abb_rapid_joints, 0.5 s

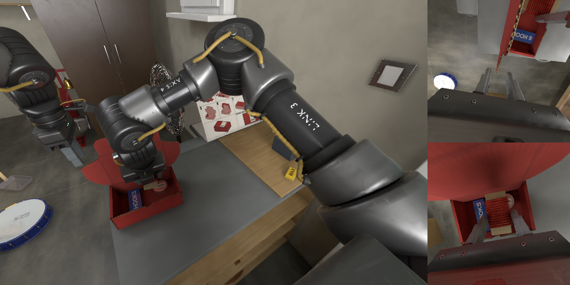R joints 115 -1 -113 102 -67 -3 12, 550 -15 985, 40 -1 -92, -1 -100 0, 52. L joints 121 6 -128 66 -70 43 -122, 629 150 1074, 0 -3 -100, -100 1 0, 32. Torso joints 709. Base. Camera 128 -38 1418, 71 -35 -62, -44 -90 0
T_ROB_R: MoveAbsJ [114.6,-0.8,-113.4,101.7,-67.1,-3.5,12.0], vmax, fine, tool0;
T_ROB_R: g_MoveTo 51.5;
T_ROB_L: MoveAbsJ [121.2,6.0,-127.9,66.3,-69.6,42.9,-122.4], vmax, fine, tool0;
T_ROB_L: g_MoveTo 31.8;
Set_torso [709.5];
Set_base [0.0,0.0,0.0];

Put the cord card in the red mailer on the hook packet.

T_ROB_R: MoveAbsJ [107.4,-11.8,-116.0,89.7,-65.4,-6.2,12.1], vmax, fine, tool0;
T_ROB_R: g_MoveTo 41.7;
T_ROB_L: MoveAbsJ [121.3,6.0,-127.7,66.6,-69.6,42.7,-122.2], vmax, fine, tool0;
